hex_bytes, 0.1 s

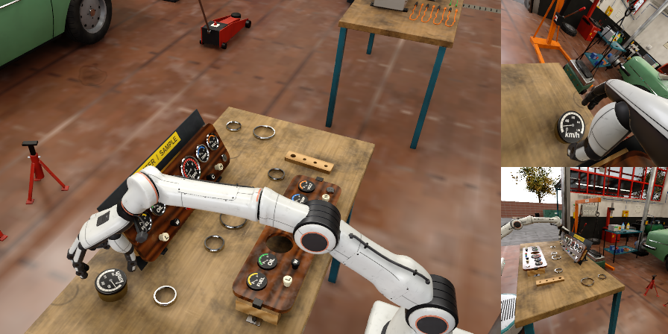R -350 1028 842, 1 100 0, -99 1 -12, 100, tips 22 6 177, 33 127 178, 9 127 178, -14 57 94, -31 55 85. Base. Camera 1114, 2 62 78, 100 -3 0

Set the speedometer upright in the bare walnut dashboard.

8277FD83B80080080042A800800800800800800800800800800800800800800800800800800
